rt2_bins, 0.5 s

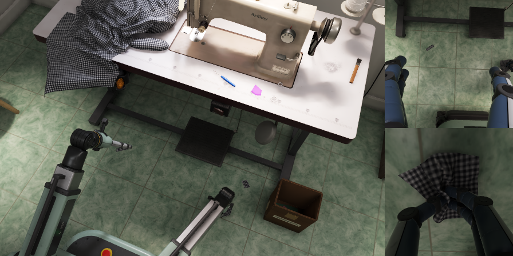R 634 -332 17, 0 0 -100, 100 8 0, 0, tips 0 -10 145, 12 2 146, -12 2 146. L 589 170 522, 47 0 -88, 0 -100 0, 126, tips 0 75 145, 12 -74 147, -12 -74 147. Camera 147 -354 1716, 45 18 -87, 38 -93 0

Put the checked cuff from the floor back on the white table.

0 128 127 159 128 128 128 255 128 128 128 128 128 128 128 128 128 128 128 128 128 128 128 0 128 128 128 128 128 128 128 128 128
